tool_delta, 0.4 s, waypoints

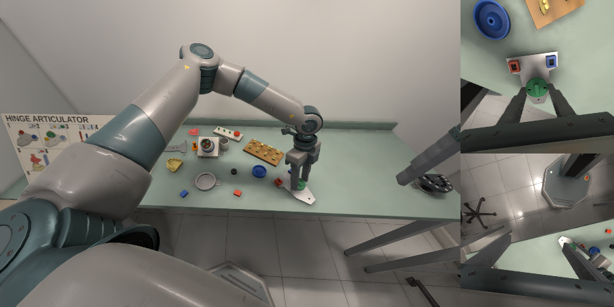R 418 264 148, 0 100 0, -90 0 43, 128. L 268 514 325, 16 96 -21, 80 0 60, 54. Base. Head 25 47. Camera 563, 0 73 68, 100 0 0

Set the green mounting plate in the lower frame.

R500500500500500500500 L503498514501500501490 B500500500
